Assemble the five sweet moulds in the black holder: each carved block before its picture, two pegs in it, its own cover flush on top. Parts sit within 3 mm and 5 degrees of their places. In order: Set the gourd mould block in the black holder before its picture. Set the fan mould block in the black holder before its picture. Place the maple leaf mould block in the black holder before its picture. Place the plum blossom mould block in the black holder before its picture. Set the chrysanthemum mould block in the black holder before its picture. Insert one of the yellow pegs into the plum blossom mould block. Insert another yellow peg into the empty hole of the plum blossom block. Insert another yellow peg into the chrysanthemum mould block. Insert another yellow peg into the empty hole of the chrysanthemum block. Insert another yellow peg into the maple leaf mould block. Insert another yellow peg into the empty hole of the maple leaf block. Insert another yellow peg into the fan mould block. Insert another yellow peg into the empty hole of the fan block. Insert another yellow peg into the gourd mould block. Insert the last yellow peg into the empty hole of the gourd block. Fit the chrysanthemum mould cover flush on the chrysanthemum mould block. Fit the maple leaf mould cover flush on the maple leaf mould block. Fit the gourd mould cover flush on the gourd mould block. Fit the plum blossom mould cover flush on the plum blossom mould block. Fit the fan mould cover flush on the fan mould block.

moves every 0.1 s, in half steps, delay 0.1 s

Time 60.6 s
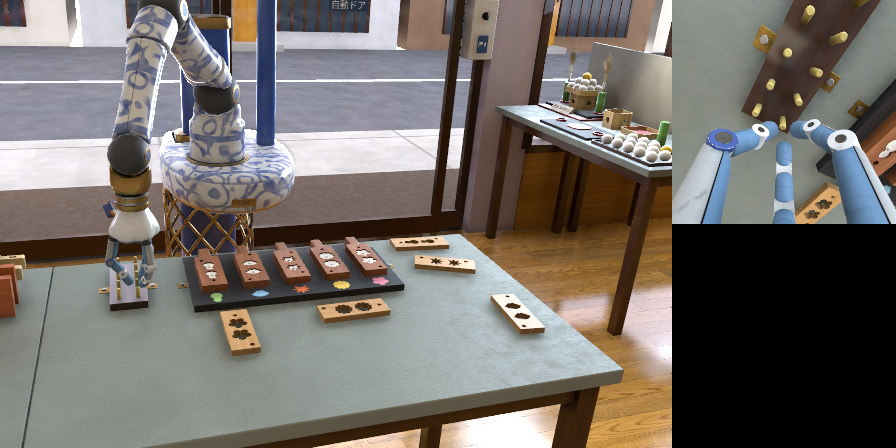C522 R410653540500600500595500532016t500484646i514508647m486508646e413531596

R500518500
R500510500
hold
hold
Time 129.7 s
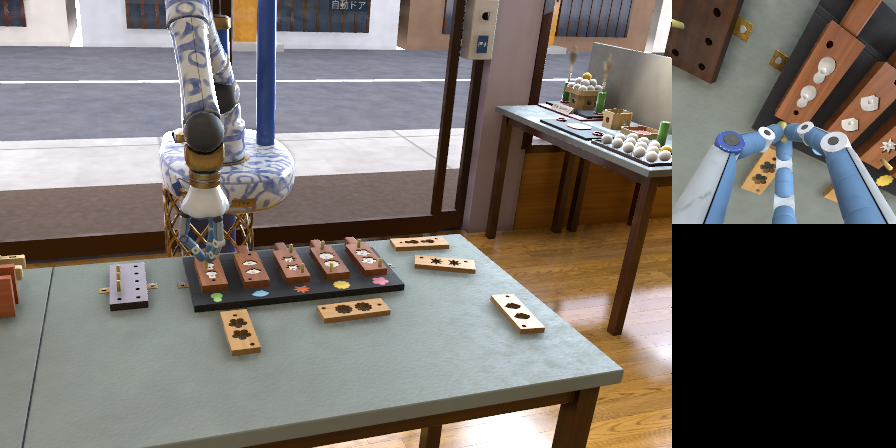C522 R445643553500600500595500532002t500491646i508504646m493504646e423520604

R590512530
R576518526
R547522516
R522522507
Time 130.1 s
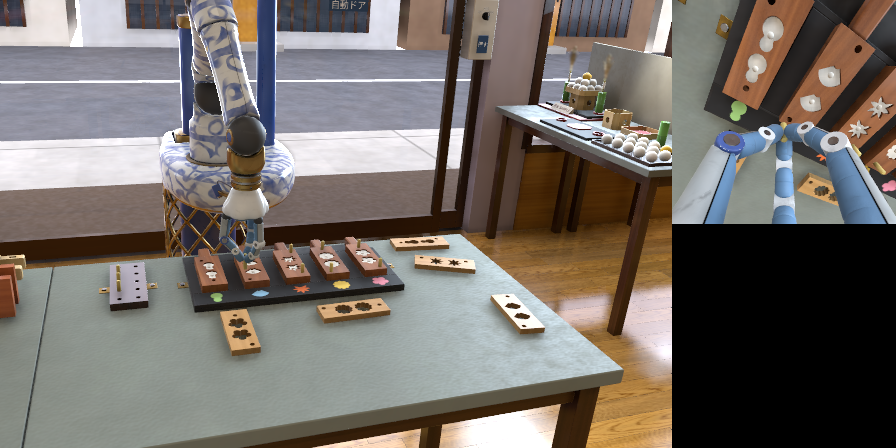C522 R462646559500600500595500532002t500491646i508504646m493504646e433521604

R504516500m516489488
hold
R498502501
hold
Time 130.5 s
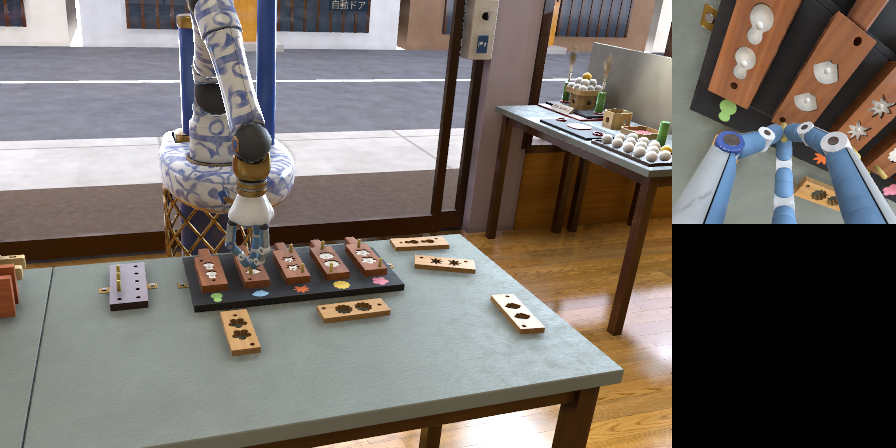C522 R463649559500600500595500532002t500491646i508504646m493504646e435522603

R500500500
hold
R500500500
R497506499503500501500
R496510497505500502500
R498510496
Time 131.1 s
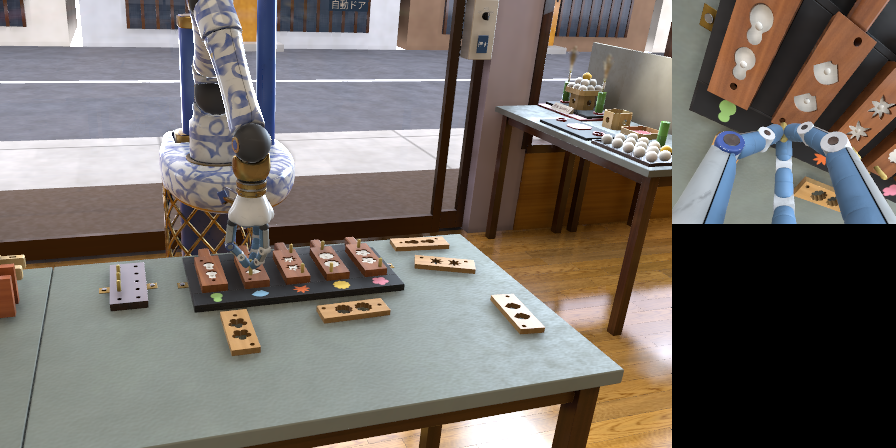C522 R463649559500600500595500532002t500491646i508504646m493504646e435523602

R499508498
R500508500
R500508500
R500508500
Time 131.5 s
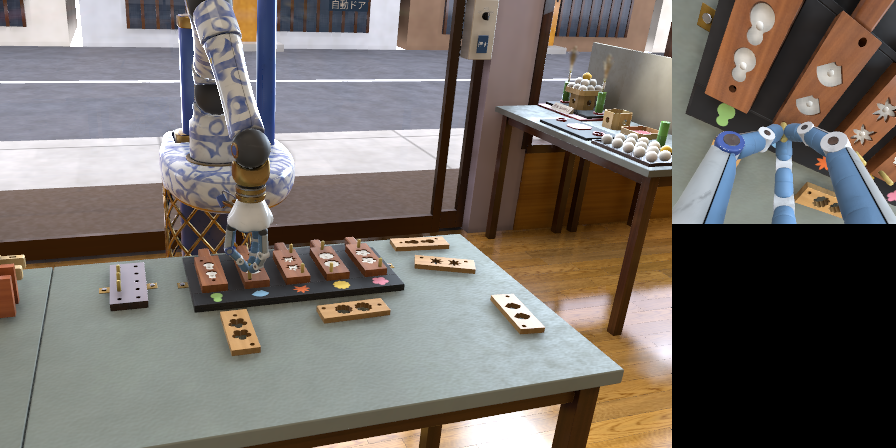C522 R463651559500600502595500532002t500491646i508504646m493504646e435525600

R500510500
hold
Ri483492489m515489489
hold
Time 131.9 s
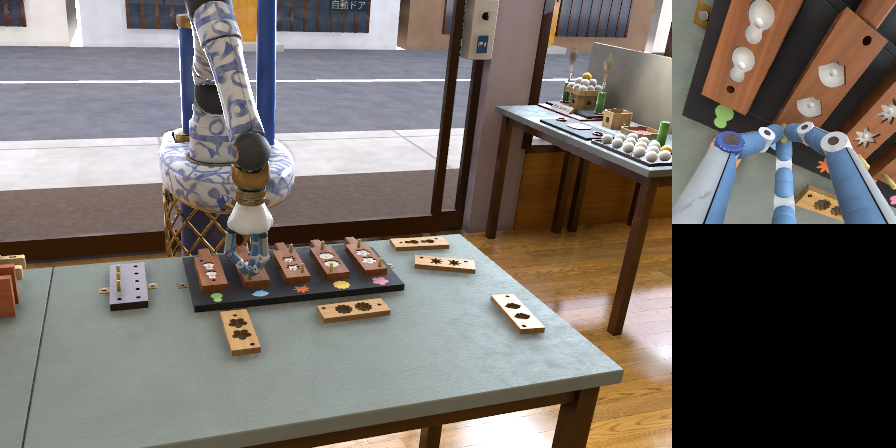C522 R463653559500600502595500532002t500491646i508504646m493504646e435525600

hold
Rt500507496i491496495m508494495
R500500500t500499500i500499500m501500500
Ri501500500m499500500
Rt500499500i501501500m499501500
Rt500498500i501501500m498501500
hold
R501492502497500499500i501500499m499500499
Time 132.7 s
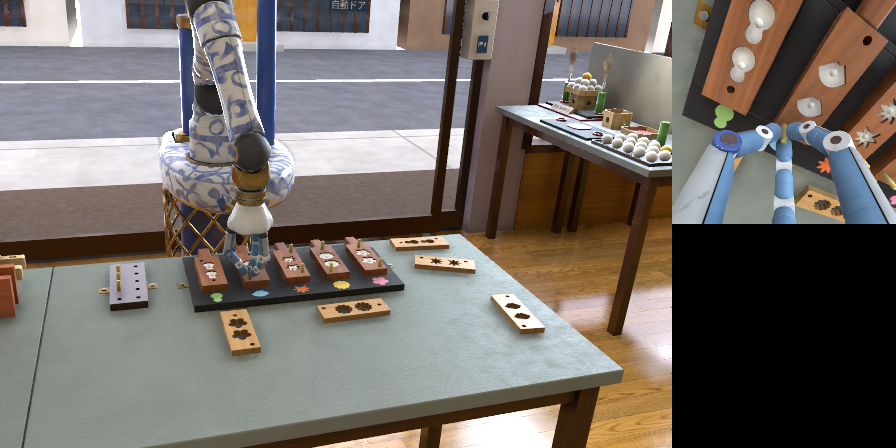C522 R463653559500600502595500532007t500488646i510506646m490505646e435526600

R499482503495500498500t500501500
R499476503t500499500i501501500m498501500
R497480504
R498488501i501501501
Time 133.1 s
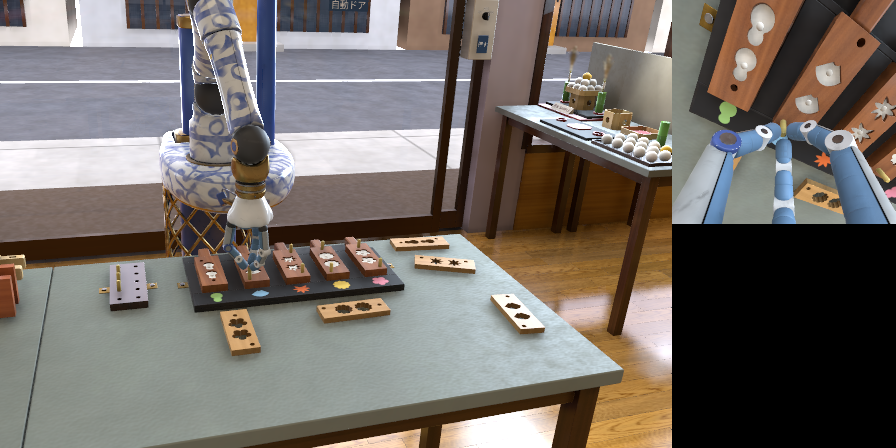C522 R463649559500600500595500532009t500487646i511506646m489506646e435523602

Ri501501501m499501501
Rt500499501
hold
Rt500502500i498499500m502499500
R500498500t500505500i496498500m505497500
Rt500505500
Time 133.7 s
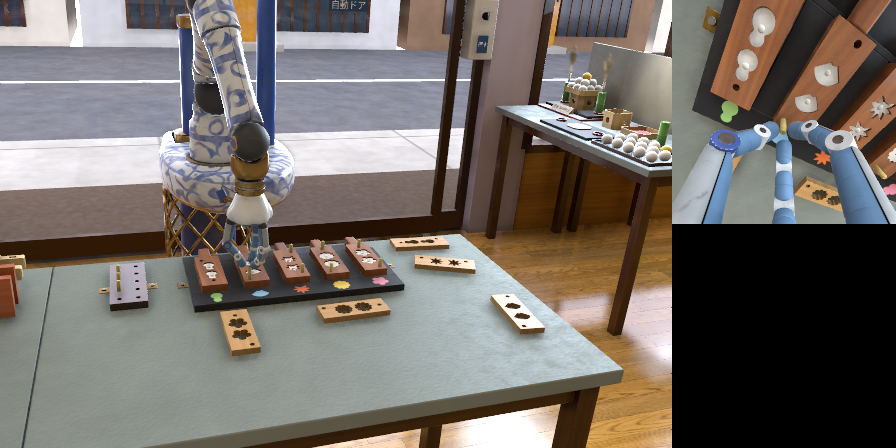C522 R463648559500600500595500532012t500486647i512507647m488507647e434522603

Rt500505500i495498500m505497500
Rt500505500i495497500m505497500
R500502500t500505500
R500504500t500503498i496497497m505497497
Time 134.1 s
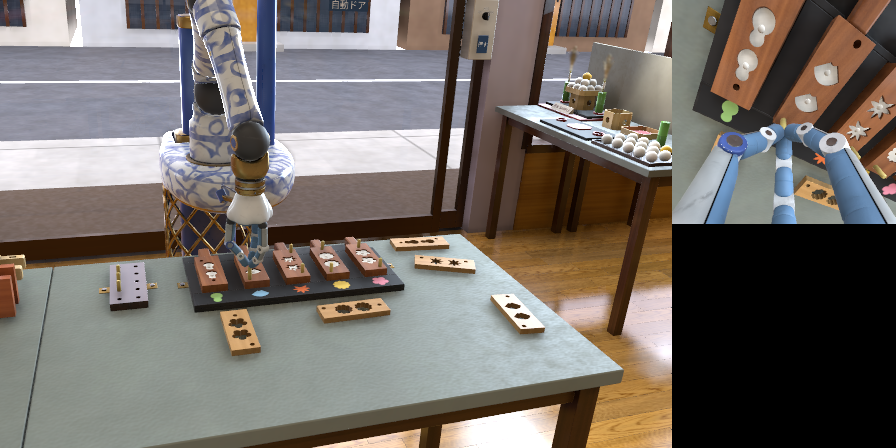C522 R463648559500600500595500532001t500492647i507504647m493504647e434522603

R500510500t500505497i494496496m507496496
R500518500t500506497i493496496m508496496
R500522500m507496497
R500526500t500508497i491495496m508495496
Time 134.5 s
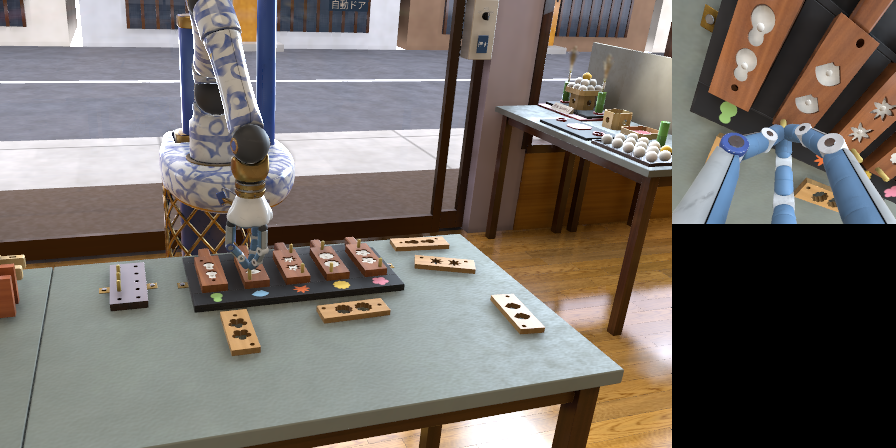C522 R463650559500600500595500532000t500493647i506504647m495503646e435523602

R500530500
R500530500m507495496
Rt500506497i492495495m507495496
R498528501
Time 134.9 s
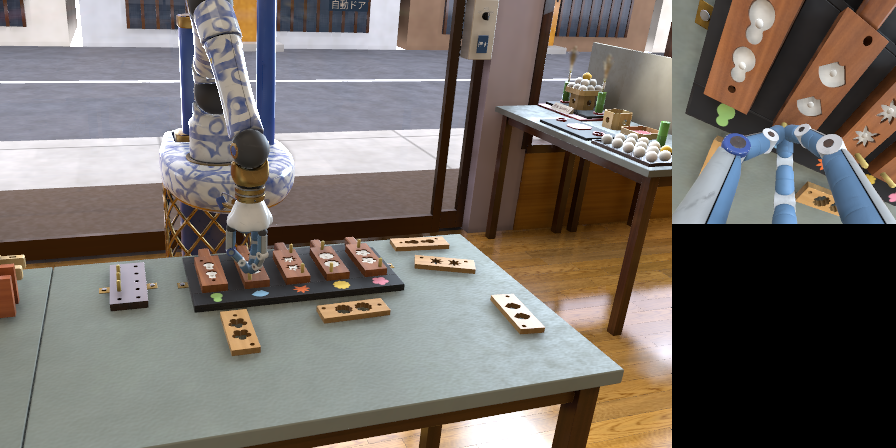C522 R463652559501600499595500532000t500494646i506504647m496503646e435524601

hold
hold
R499514503t500504498i494496497m506495497
R499500503t500501499i498498499m502498499
R496490502t500499500i500501500m500501500
